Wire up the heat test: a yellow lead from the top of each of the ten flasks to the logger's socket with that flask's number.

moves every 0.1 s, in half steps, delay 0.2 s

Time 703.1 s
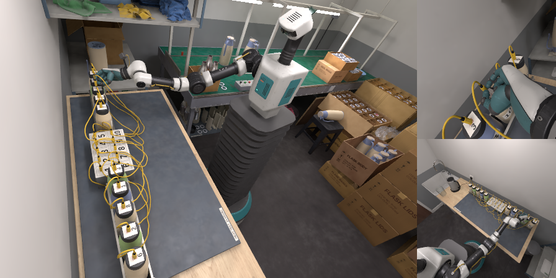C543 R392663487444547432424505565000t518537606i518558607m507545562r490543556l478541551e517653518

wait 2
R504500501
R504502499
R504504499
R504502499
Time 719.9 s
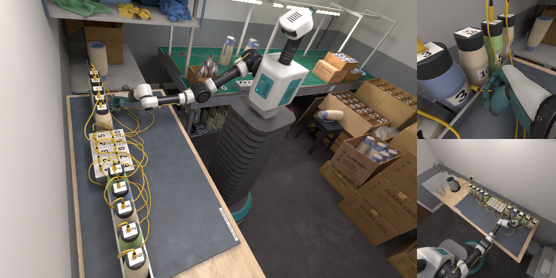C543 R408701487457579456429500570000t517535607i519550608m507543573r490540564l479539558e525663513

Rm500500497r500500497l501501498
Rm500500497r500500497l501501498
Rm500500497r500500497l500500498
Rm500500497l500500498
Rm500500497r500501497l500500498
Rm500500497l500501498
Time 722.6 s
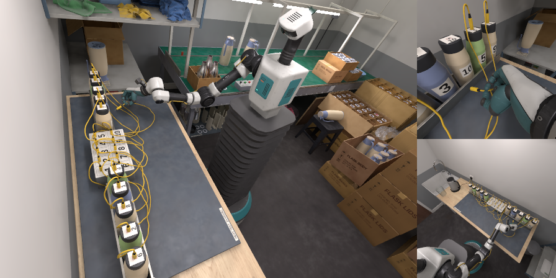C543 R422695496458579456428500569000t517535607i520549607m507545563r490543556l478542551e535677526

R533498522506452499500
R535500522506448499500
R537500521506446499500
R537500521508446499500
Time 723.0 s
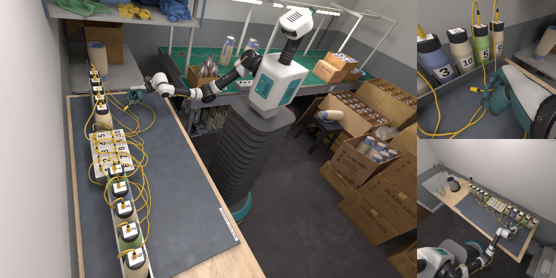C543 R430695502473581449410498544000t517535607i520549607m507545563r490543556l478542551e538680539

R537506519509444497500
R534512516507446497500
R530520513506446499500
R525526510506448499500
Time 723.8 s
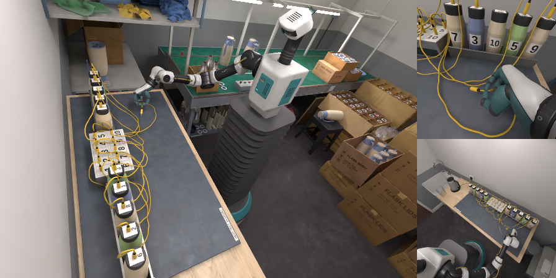C543 R442702508512587452403499475000t518535607i520549607m507545563r490543556l478542551e536672565

R506526509502494500500
R504524511
R500520510
R498522510500500500500
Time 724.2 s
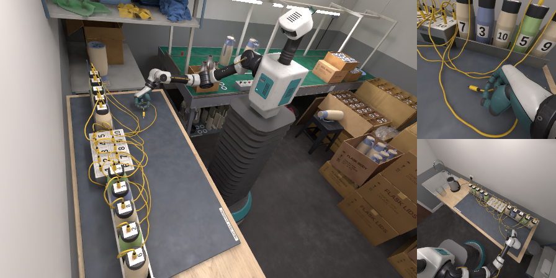C543 R444709510519588455408500461000t518535607i520549607m507545563r490543556l478542551e535671565

R496520510
R496518510
R499508506
hold
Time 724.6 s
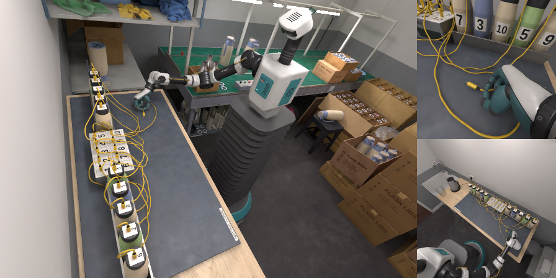C543 R443715513519588456408500461000t518535607i520549607m507545563r490543556l478542551e534671564

hold
R504498501
hold
hold
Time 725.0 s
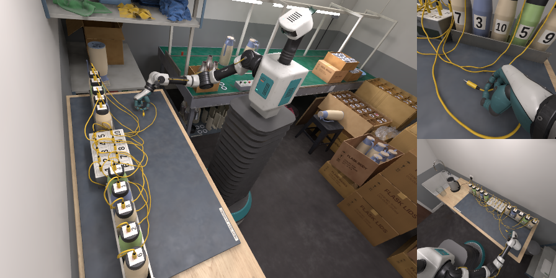C543 R443715513519588456408500461000t518536607i520549607m507545563r490543556l478542551e534671563

R502496498
Rt501510495i502493494m500500502r500499501l500499501
Rt501502498i500504498m500500504r500500504l501499504
Rt500496500i498513500m499500507r500499506l501498507
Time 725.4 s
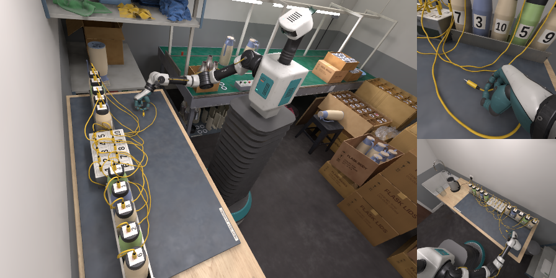C543 R443716513519588456408500461000t518535607i520549607m507545563r490543556l478542551e534671564

Rt500493501i498515501m499499509r500498508l500499504
Rt500492501i498513501r500498507
Rt500496500i499505500m500499504r500498504l500500502
Rt500499500m500500502r500500502
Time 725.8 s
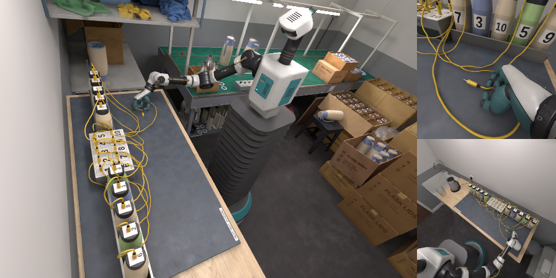C543 R443716513519588456408500461007t518531606i518562607m506544571r490541563l478540556e534671563

Ri500499500
Rl500500501
hold
Ri500499500
hold
R502490498l501499501
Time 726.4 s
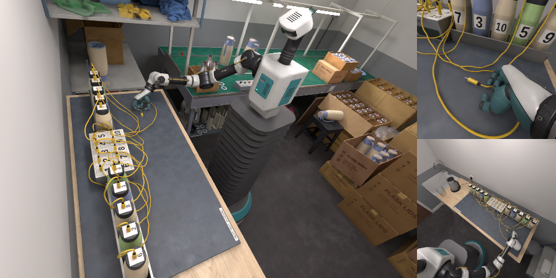C543 R443716513519588456408500461010t518529607i517565608m506543574r490540566l478540559e534671563

R502480498
R502470498
R503464496
R518460489500498500500
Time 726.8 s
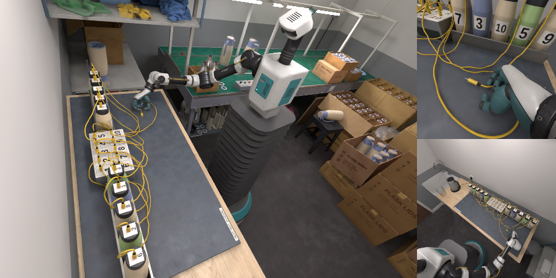C543 R443715513519588456408500461010t518529607i518565608m506543574r490540566l479539559e534671564

R536456478500494500500
R545464475500494500500
R540472479500496500500
R527486486
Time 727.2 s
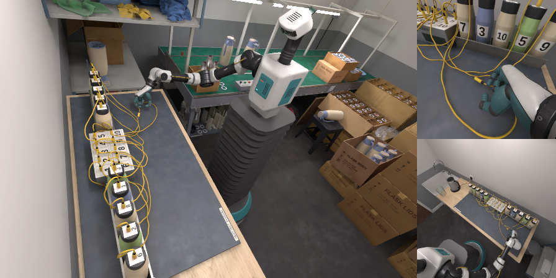C543 R445708512519588456408500460010t518529607i518565608m506543574r490540567l479539560e535670568

hold
R502496498
hold
hold
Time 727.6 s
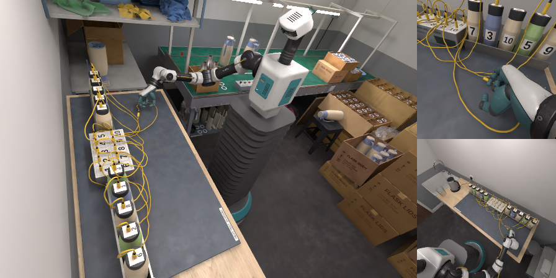C543 R452704508521588457409500458010t518529607i518565608m506543574r490540567l479539560e538670571

hold
hold
R505480505
R508460512
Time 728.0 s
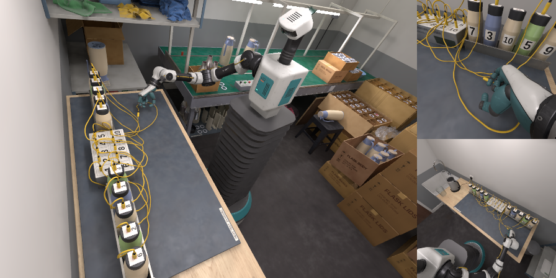C543 R451704508521588456409500458010t518529607i518565608m506543574r490540567l479539560e538670571

R512440522
R516428527
R516424527
R516432525
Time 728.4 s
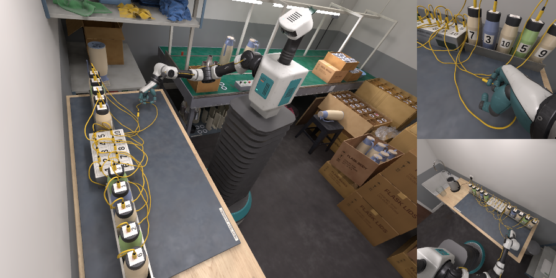C543 R452697511521588456409500458010t518529607i518565608m506543574r490540567l479539560e537666577

R513446519
R510460512
R505478505
R502490500
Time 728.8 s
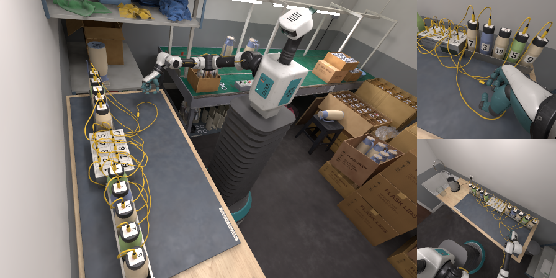C543 R455684516520588457409500458010t518529607i518565608m506543574r490540567l479539560e536651590

hold
hold
hold
hold
hold
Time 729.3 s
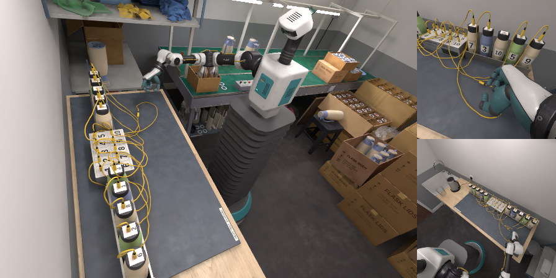C543 R455681517521588456409500458010t518529607i518565608m506543574r490540567l479539560e536647592

R500498498
hold
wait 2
R494514487500504500500
R486532475500508500500
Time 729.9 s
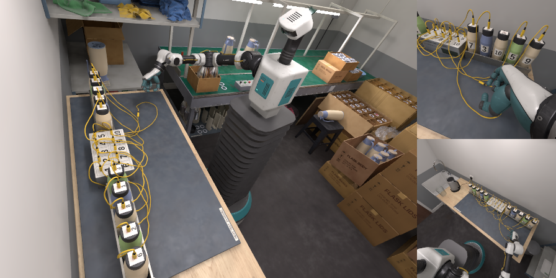C543 R455681517521588456409500458010t518529607i518565608m506543574r490540567l479539560e536648592

R475554459500514500500
R466566451500518502500
R465572447500518502500
R468566452500516500500
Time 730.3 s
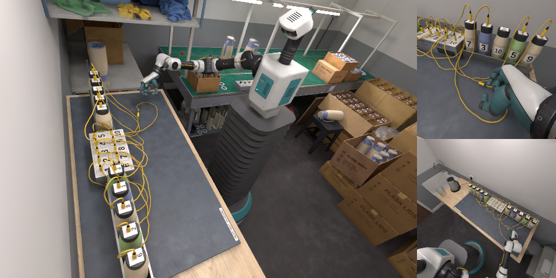C543 R453686514519587455408500461010t518529607i518565608m506543574r490540567l479539560e536660582

R476550461
R484534473
R494516487
hold
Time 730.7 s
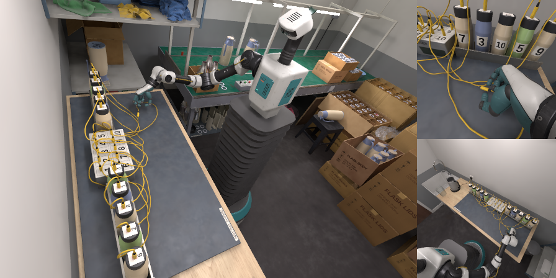C543 R445702503514587453404501472010t518529607i518565608m506543574r490540567l479539560e536674562

hold
hold
hold
R490510496
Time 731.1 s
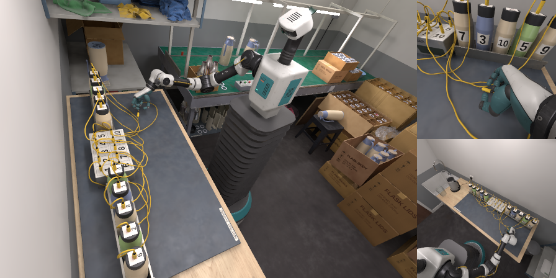C543 R444704501514587453404500472010t518529607i518565608m506543574r490540567l479539560e536675559

R481526495
R477538492
R481542493502500502500
R489538496
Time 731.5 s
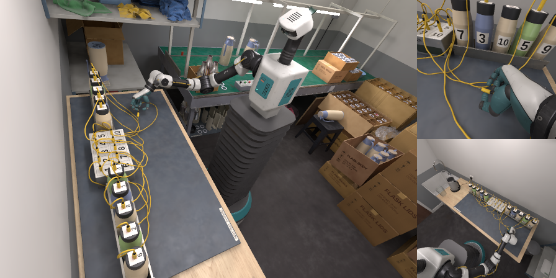C543 R442707501514587453404500472010t518529607i518565608m506543574r490540567l479539560e535675556

R498528498
R504518501
R506516501
R508520501i500500501
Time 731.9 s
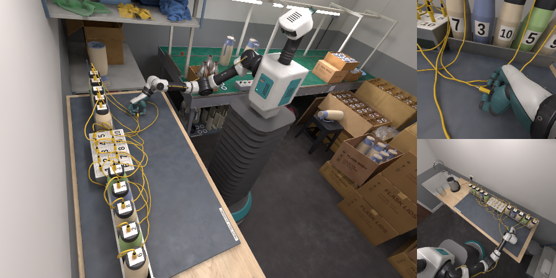C543 R439715500513588454404500472010t518529607i518565608m506543574r490540567l479539560e534675550

R510524502
R510524502
Rt499500500i499500502
Ri499500503r500500499
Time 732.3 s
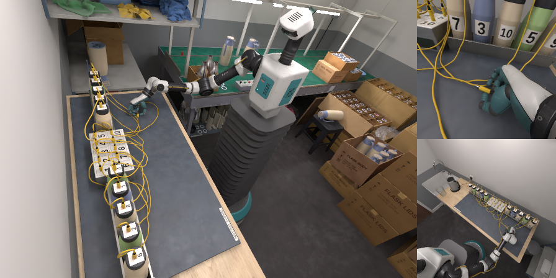C543 R438716500511588453404497472010t518529606i518564606m506544574r490540567l479539560e534676550

Rt499500501
hold
hold
Ri498500503
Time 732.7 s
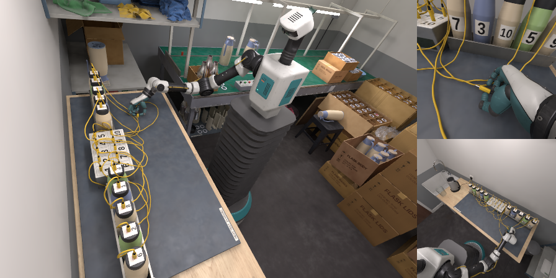C543 R438716500511588453404497472010t518530606i518564606m506544574r490540566l479539560e534676550

R510522500t498500501i498500504
R508512499
R508502501
R512498502
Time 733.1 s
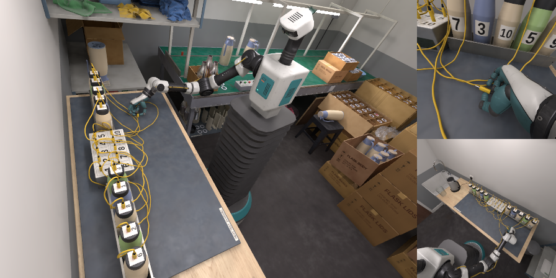C543 R438716500511588453404497472009t518530606i518564607m506544574r490540566l479539560e534676550

R514496502t501500499
R516500503i499499500
R514508500
R510514500i499499499
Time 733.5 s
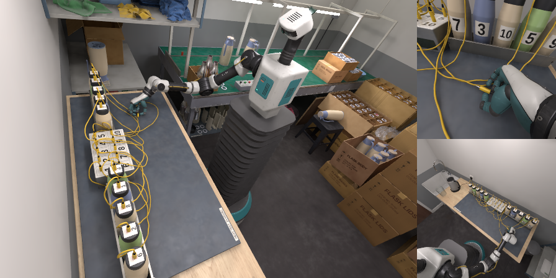C543 R439715500512588453404498472010t516530607i517565610m506544574r490540566l479539560e535676552

R510518500i499499499
R510524502
R512528502i499498499
Ri499498500
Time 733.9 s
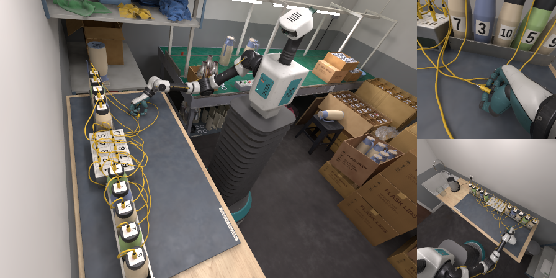C543 R440715500511588453404498472010t517530606i517565609m506544574r490540566l479539560e535676552

Ri499498501
Rt500500501
Ri499498502
hold
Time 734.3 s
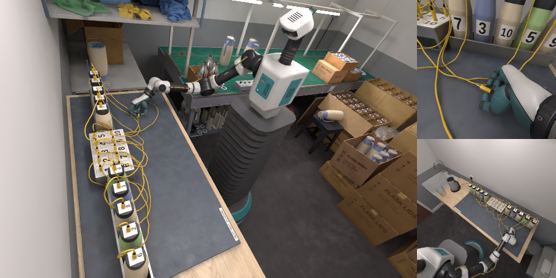C543 R440716500511588453404497472009t518530605i518565606m506544574r490540566l479539560e536676552

Rt500499501
Ri499497502
R508516501i499497503
R504500499t500499502
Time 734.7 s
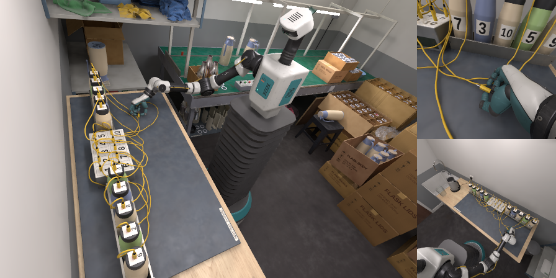C543 R440716500511588453404497472009t518530606i518565607m506544574r490540566l479539560e536676552

R502492498t500499501
R500486498
R500486498t500500499
Rt500501499i500500499
